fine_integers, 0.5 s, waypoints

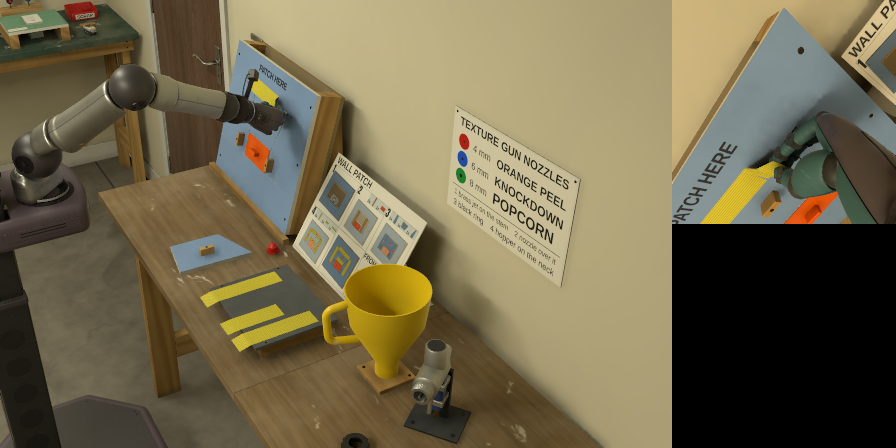R 720 54 346, 50 83 -25, 70 -56 -45, 0, tips 13 41 123, 24 49 125, 6 54 124, -10 43 56, -22 42 51. Base. Camera -215 -1934 1334, 42 74 -53, 87 -49 1
72020,5373,34624,-19118,-5363,-11182,0,1254,4078,12330,2420,4925,12495,638,5353,12435,-1000,4309,5593,-2171,4207,5122,0,0,0

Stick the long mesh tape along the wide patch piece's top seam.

72089,5255,34877,-19126,-5334,-11197,0,1956,5178,12030,2268,4473,12312,559,4517,12001,-1031,4251,5610,-2123,4163,5161,11,-3,-2
